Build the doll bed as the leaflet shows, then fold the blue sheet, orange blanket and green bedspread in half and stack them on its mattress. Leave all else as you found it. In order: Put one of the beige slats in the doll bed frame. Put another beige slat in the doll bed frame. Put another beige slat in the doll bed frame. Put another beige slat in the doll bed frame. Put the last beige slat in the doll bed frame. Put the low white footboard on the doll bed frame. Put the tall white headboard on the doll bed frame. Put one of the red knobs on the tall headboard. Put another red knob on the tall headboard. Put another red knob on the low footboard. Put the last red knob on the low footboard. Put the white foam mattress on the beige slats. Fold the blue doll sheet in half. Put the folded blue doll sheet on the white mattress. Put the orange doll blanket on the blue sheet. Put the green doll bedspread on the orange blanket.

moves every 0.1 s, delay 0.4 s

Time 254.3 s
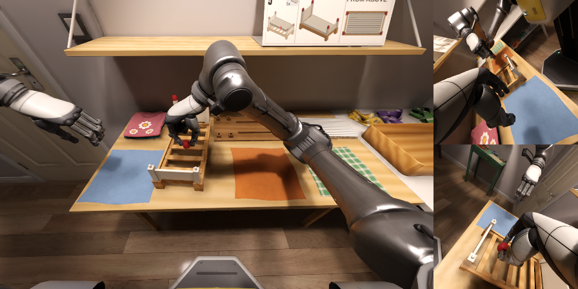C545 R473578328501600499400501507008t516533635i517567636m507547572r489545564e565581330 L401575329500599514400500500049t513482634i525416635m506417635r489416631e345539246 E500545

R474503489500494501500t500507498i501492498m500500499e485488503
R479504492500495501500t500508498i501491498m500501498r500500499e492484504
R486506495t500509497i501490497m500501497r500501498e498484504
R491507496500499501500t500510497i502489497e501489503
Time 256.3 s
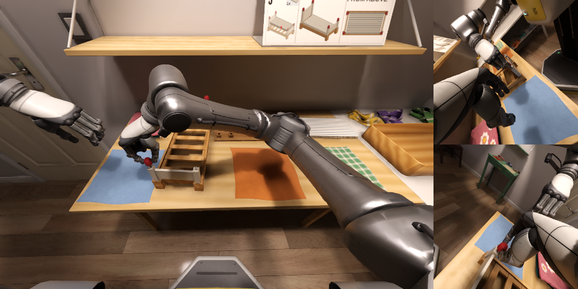C545 R447587320500600499400500492008t516533634i517566635m507548572r489545564e551572333 L401575329500599514400500500049t513482634i525416635m506417635r489416631e345539246 E500545

Rt499506498
Rt499506498
R501500498t499505499
R501501498t499505499
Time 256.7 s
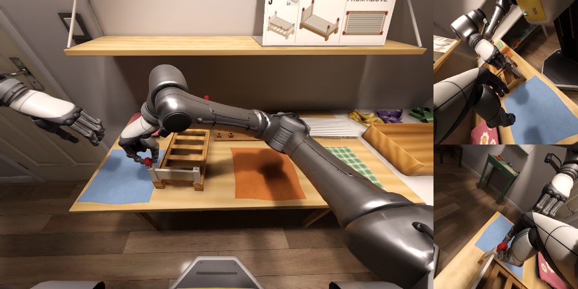C545 R447587320500600499400500492008t516533634i517567636m507548572r489545564e551572333 L401575329500599514400500500049t513482634i525416635m506417635r489416631e345539246 E500545

R501502499t499505499
R501502499t499506498
Rt499506498
Rt499506498
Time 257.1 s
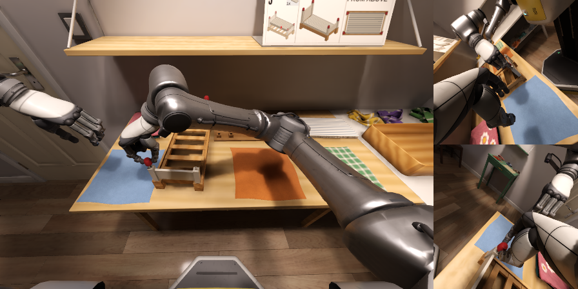C545 R447587320500600499400500492008t516533634i517567636m507548572r489545564e551573332 L401575329500599514400500500049t513482634i525416635m506417635r489416631e345539246 E500545

Rt499505499
Rt499505499
Rt499505499
R500499499t499506499
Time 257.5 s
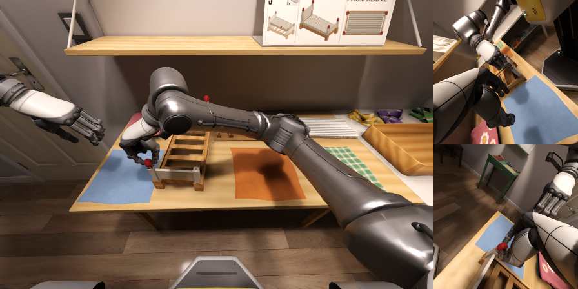C545 R447588320500600499400500492008t516533634i517567636m507548572r489545564e552573332 L401575329500599514400500500049t513482634i525416635m506417635r489416631e345539246 E500545

Rt499506499
R500500499t499506499
R501501499t499505498
R501501499t499505498
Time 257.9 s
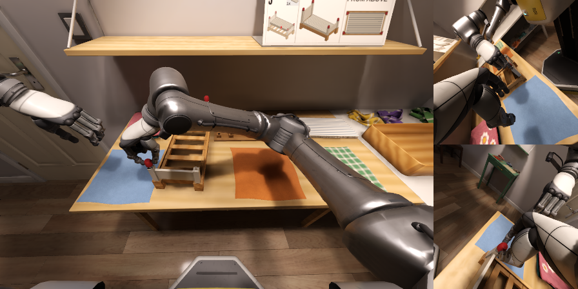C545 R447588320500600499400500492008t516533634i517567636m507548572r489545564e551573332 L401575329500599514400500500049t513482634i525416635m506417635r489416631e345539246 E500545

R501501499t499505498
R501501499t499505499
R501501499t499505499
Rt499505499
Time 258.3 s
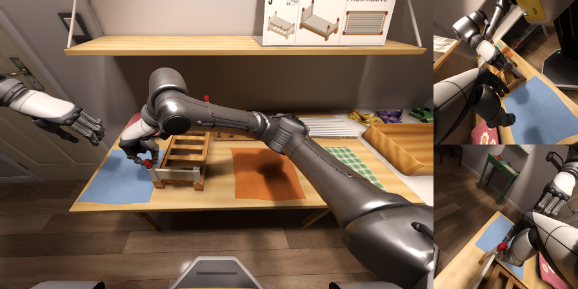C545 R447588320500600499400500492008t516533634i517567636m507548572r489545564e551574332 L401575329500599514400500500049t513482634i525416635m506417635r489416631e345539246 E500545

Rt499507499i500493498
Rt500508498i501492497m500500499r500501499
Rt499509498i501491497m500500498r500501498
Rt500512497i502489497
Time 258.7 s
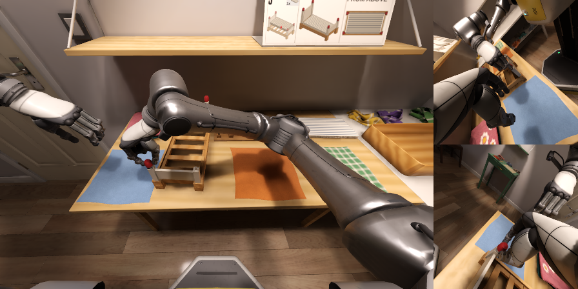C545 R447589320500600499400500492008t516533634i517567636m507548572r489545564e551574332 L401575329500599514400500500049t513482634i525416635m506417635r489416631e345539246 E500545

R501501499t500513497i502488497m500500498r500501498
Rt500514496i502486496
R501501499t500516495i502485494m500500498
R501502499t500515495r500500499
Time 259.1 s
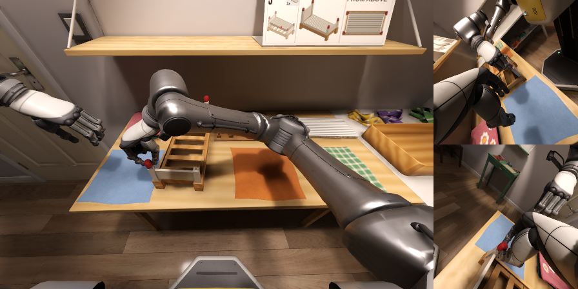C545 R447589320500600499400500492007t516533634i517566635m507548570r489546562e551574332 L401575329500599514400500500049t513482634i525416635m506417635r489416631e345539246 E500545

Rt500515495i503485495
Rt500515495
Rt500515495
Rt500515496
